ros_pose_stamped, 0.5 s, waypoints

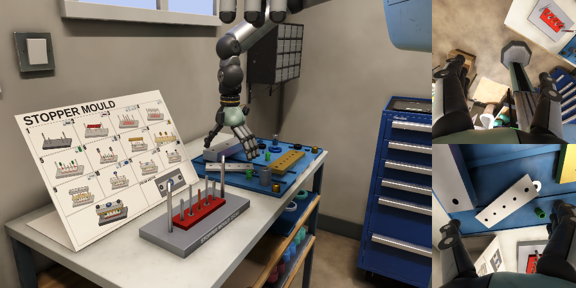R 463 -339 76, 0 1 -100, -89 45 1, 126, tips 0 -88 137, 23 87 139, 0 87 139, -23 87 139. L 372 240 446, 0 0 -100, 0 -100 0, 126, tips 0 76 145, 23 -74 147, 0 -74 147, -23 -74 147. Base. Camera 355 640 418, 15 -94 -31, -99 -15 1
right_pose: {position: {x: 0.4635, y: -0.3388, z: 0.0758}, orientation: {x: -0.522, y: 0.853, z: 0.007, w: 0.001}}
right_gripper: {position: 0.1261}
right_thumb: {thumb_x: 0.0000, thumb_y: -0.0878, thumb_z: 0.1367}
right_index: {index_x: 0.0230, index_y: 0.0867, index_z: 0.1387}
right_middle: {middle_x: 0.0000, middle_y: 0.0867, middle_z: 0.1385}
right_ring: {ring_x: -0.0230, ring_y: 0.0867, ring_z: 0.1386}
left_pose: {position: {x: 0.3722, y: 0.2399, z: 0.4462}, orientation: {x: -1.000, y: 0.000, z: 0.001, w: 0.000}}
left_gripper: {position: 0.1261}
left_thumb: {thumb_x: 0.0000, thumb_y: 0.0757, thumb_z: 0.1449}
left_index: {index_x: 0.0230, index_y: -0.0740, index_z: 0.1466}
left_middle: {middle_x: 0.0000, middle_y: -0.0740, middle_z: 0.1466}
left_ring: {ring_x: -0.0230, ring_y: -0.0740, ring_z: 0.1466}
base: {forward: 0.0000, left: 0.0000, turn_left: 0.000}

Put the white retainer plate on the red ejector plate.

right_pose: {position: {x: 0.4680, y: -0.3389, z: 0.0749}, orientation: {x: -0.267, y: 0.964, z: 0.012, w: 0.000}}
right_thumb: {thumb_x: 0.0000, thumb_y: -0.0879, thumb_z: 0.1366}
right_index: {index_x: 0.0230, index_y: 0.0870, index_z: 0.1388}
right_middle: {middle_x: 0.0000, middle_y: 0.0868, middle_z: 0.1385}
right_ring: {ring_x: -0.0230, ring_y: 0.0868, ring_z: 0.1385}
left_pose: {position: {x: 0.3724, y: 0.2399, z: 0.4462}, orientation: {x: -1.000, y: 0.000, z: 0.001, w: 0.000}}
base: {forward: 0.0001, left: 0.0002, turn_left: 0.000}
